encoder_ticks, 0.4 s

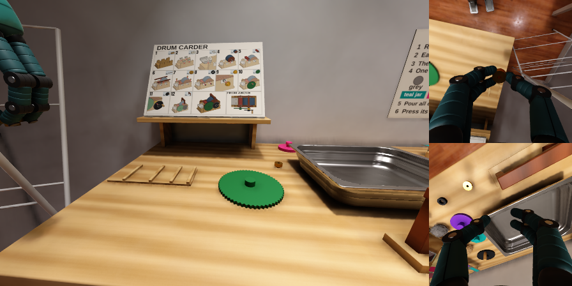R joints 71 128 -77 122 106 -60 -40, 297 -507 1006, 20 -1 -98, 62 78 12, 34, tips 0 -26 146, 12 25 146, -12 25 147. L joints 101 68 -77 102 -75 90 137, 459 208 1061, 2 -1 -100, 15 99 -1, 13, tips 0 16 145, 12 -14 145, -12 -14 146. Torso joints 482. Base. Head -12 17. Camera 199 -19 1083, 93 -20 -30, -21 -98 0
2856,3503,1171,3440,3254,1367,1593,34,0,-26,146,12,25,146,-12,25,147,3201,2820,1173,3205,1195,3071,3610,13,0,16,145,12,-14,145,-12,-14,146,482,0,0,2048,1913,2244

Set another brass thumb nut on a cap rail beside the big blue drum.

2861,3296,1276,3343,3206,1262,1951,34,0,-27,145,12,25,147,-12,26,147,3201,2820,1174,3205,1195,3071,3609,0,0,-3,137,12,1,139,-12,1,140,482,0,0,2048,1913,2244
